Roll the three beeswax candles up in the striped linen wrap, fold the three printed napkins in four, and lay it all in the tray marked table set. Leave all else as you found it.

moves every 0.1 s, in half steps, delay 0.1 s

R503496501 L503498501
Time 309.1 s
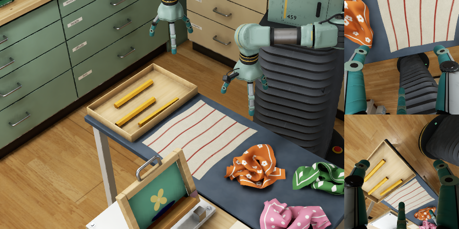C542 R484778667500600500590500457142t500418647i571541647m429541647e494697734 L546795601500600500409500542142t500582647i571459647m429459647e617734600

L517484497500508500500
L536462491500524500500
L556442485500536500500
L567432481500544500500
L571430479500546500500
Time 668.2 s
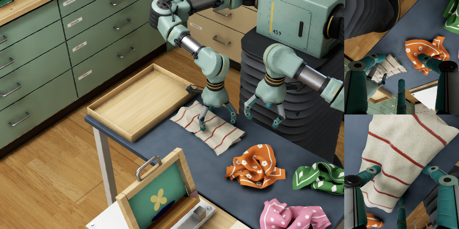C542 R520825607500600500574500567095t500443647i547527648m453528648e479748660 L558792574490599509560514421080t500548647i541476647m459476646e625757542

Rt500507499i495497499m505497499
Rt500505499i499498499m502498499
Rt500499500i505502500m495501500
Rt500495500i509504500m491503500
Rt500494500i510504499m490504499
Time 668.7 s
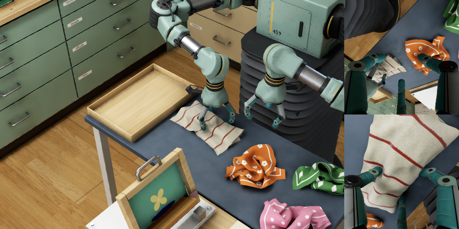C542 R520825606500600500574500567089t500445647i544527647m456527647e479748660 L558792574490599509560514421080t500548647i541476647m459476646e625757542

Rt500495500i507503499m493503499
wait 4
Rt500502500i498499500m502499500
R500498500
Rt500503500
Rt500503500i496498500m504498500
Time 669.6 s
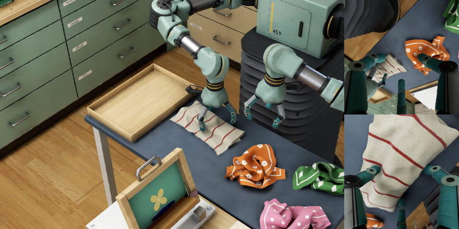C542 R520825606500600500574500567102t500442647i551530646m449529646e479748660 L558792574490599509560514421080t500548647i541476647m459476646e625757542

R498498501t500507500i491495500m510495500
Rt500511500i485491500m515491500
Rt500512499i485491499m515491499
Rt500510499i491493499m509493499
Ri495495499m505495499
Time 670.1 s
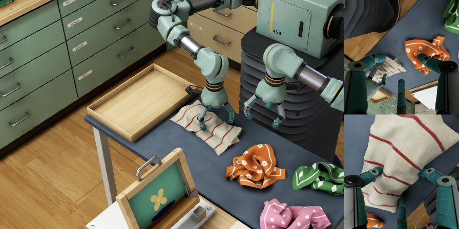C542 R519825606500600500574500567081t500447647i539525646m462525646e479748660 L558792574490599509560514421080t500548647i541476647m459476646e625757542

Rt500506500i499497500m499497500
Rt500503500i504500500m495500500
Rt500501500i506501500m492502500
Ri507501500m492501500
Ri506501500m493501500
Ri505500500m497500500
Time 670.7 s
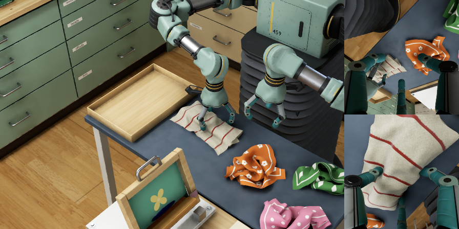C542 R519825606500600500574500567089t500447647i545527646m455527646e479748660 L558792574490599509560514421080t500548647i541476647m459476646e625757542

Ri502500500
Ri500499500m501500500
hold
Ri499499500
Ri498499500
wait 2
Rt500501500i498499500m502499500
Rt500506500i492495500m508495500
R500498500t500511499i487492499m514492499
Rt500514498i485491498m515491498
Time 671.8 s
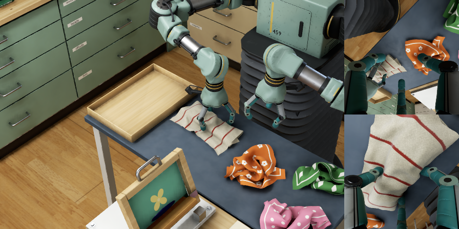C542 R519825606500600500574500567087t500448647i543526646m457526646e479748660 L558792574490599509560514421080t500548647i541476647m459476646e625757542

Rt500515498i486491498m513490498
hold
Rt500516498i490490498m508490498
hold
R498496501t500517498i492490498m508491498
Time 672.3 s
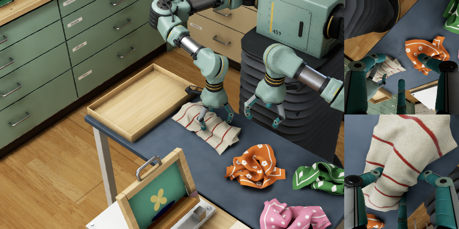C542 R519826606500600500574500567071t500450646i533524646m468524645e479748660 L558792574490599510560514421080t500548647i541476647m459476646e625757542

hold
Rt500518498i492490498
Rm507489498
R500496500t500518498i493490498m507489498
hold
